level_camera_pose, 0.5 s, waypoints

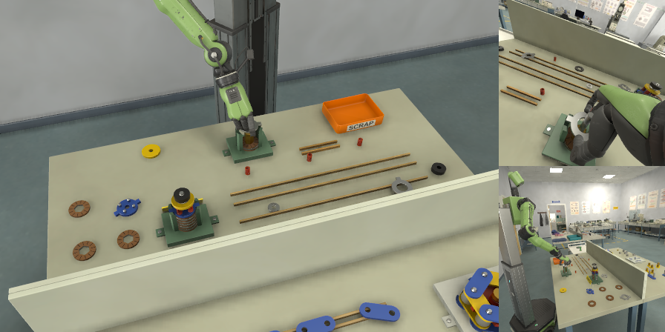R -6 861 982, 24 96 11, 22 6 -97, 31, tips 16 16 109, 16 78 109, 7 45 63, -10 43 57. Base. Camera 1749, -1 72 69, 100 1 0
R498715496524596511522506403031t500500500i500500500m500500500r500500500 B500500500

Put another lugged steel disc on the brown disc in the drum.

R498719496524597510522505403016t500504499i501496499
